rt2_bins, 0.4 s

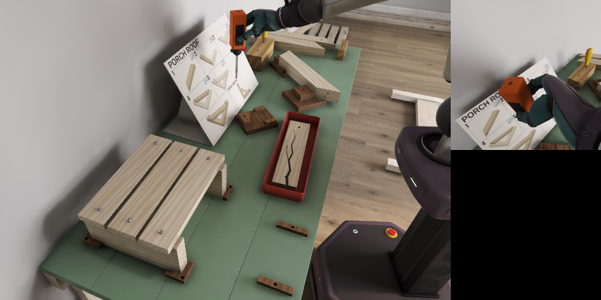R 616 -314 292, 79 22 -58, 27 -96 -1, 36, tips 15 19 125, 24 70 125, 5 70 125, -10 43 56, -22 42 51. Base. Camera 608 679 721, 3 -74 -67, -100 -5 0

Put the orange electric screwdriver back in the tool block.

0 109 50 124 129 128 88 198 128 128 128 128 128 128 128 128 128 128 128 128 128 128 128 128 128 128
